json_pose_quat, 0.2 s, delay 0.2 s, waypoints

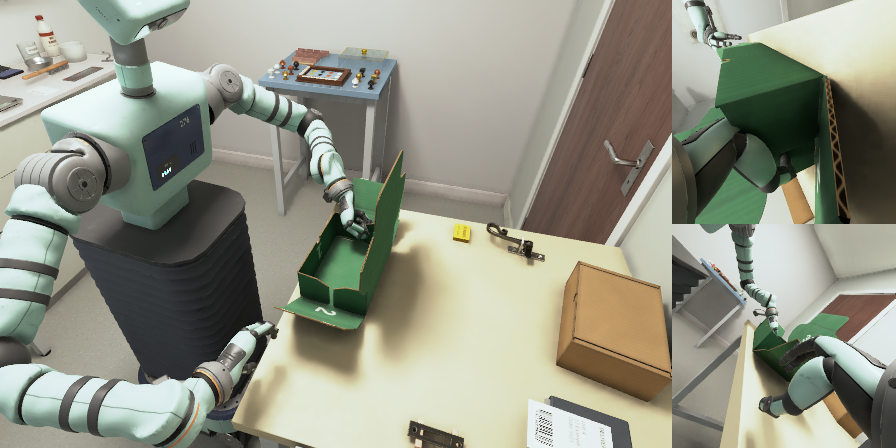R 438 -283 54, 12 56 -82, 17 80 57, 50, tips 13 8 104, 18 70 105, 3 70 105. L 532 110 41, 83 9 -55, -10 99 1, 0, tips 13 -31 90, 16 -43 90, 6 -37 52. Base. Camera 700 -616 677, -26 73 -63, 94 35 1
{"right": {"position": [0.438, -0.283, 0.054], "rotation": [0.032, 0.100, 0.949, 0.299], "gripper": 0.050, "thumb": [0.013, 0.008, 0.104], "index": [0.018, 0.070, 0.105], "middle": [0.003, 0.070, 0.105]}, "left": {"position": [0.532, 0.110, 0.041], "rotation": [0.472, -0.042, 0.880, 0.027], "gripper": 0.000, "thumb": [0.013, -0.031, 0.090], "index": [0.016, -0.043, 0.090], "middle": [0.006, -0.037, 0.052]}, "base": [0.000, 0.000, 0.000]}

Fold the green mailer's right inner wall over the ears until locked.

{"right": {"position": [0.504, -0.304, 0.042], "rotation": [0.026, 0.086, 0.948, 0.306], "gripper": 0.049, "index": [0.018, 0.071, 0.105], "middle": [0.004, 0.071, 0.106]}, "left": {"position": [0.533, 0.111, 0.037], "rotation": [0.478, -0.044, 0.877, 0.025], "thumb": [0.017, -0.048, 0.079], "index": [0.020, -0.028, 0.080], "middle": [0.006, -0.037, 0.053]}, "base": [0.000, 0.001, 0.000]}
